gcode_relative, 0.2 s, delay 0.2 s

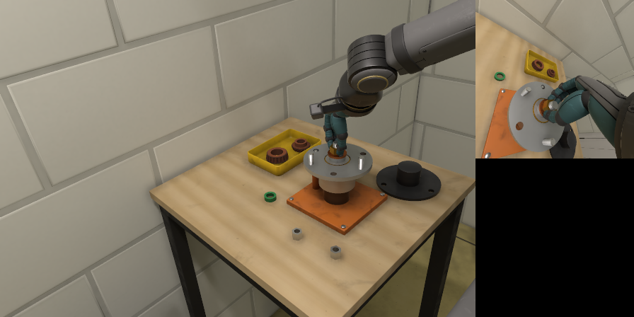R 447 41 131, 0 0 -100, 81 -59 -1, 18, tips 12 25 104, 20 55 105, 5 55 105. Base. Camera 67 562 504, 69 -52 -51, -65 -75 -12

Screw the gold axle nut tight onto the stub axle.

G91 G1 X0.4 Y0.9 Z-0.6 A0.5 B0.0 C13.0 S20.7
M100 (thumb) 0.0 -4.2 0.1
M100 (index) 0.1 3.2 0.0
M100 (middle) 0.0 3.2 0.2
